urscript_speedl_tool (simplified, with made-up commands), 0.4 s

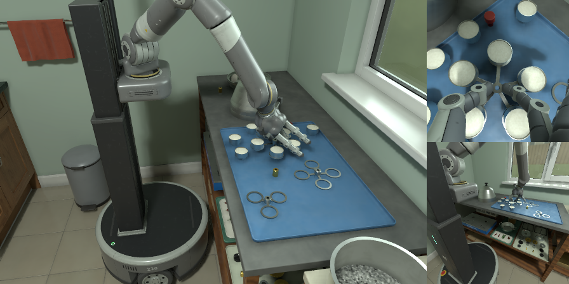R 236 671 1067, 30 88 38, 78 0 -62, 14, tips 0 -21 175, 30 126 156, 0 17 177, -30 126 155. Base. Camera 1508, -1 54 84, 100 2 0

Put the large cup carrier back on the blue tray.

speedl(in_tool([-0.021, -0.002, 0.037, 0.00, 0.00, 0.00]), a=5)
rq_move(254)
set_thumb([0.000, 0.000, 0.000])
set_index([0.000, 0.000, 0.000])
set_middle([0.000, 0.000, 0.000])
set_ring([0.000, 0.000, 0.000])
set_base([0.000, 0.000, 0.000])
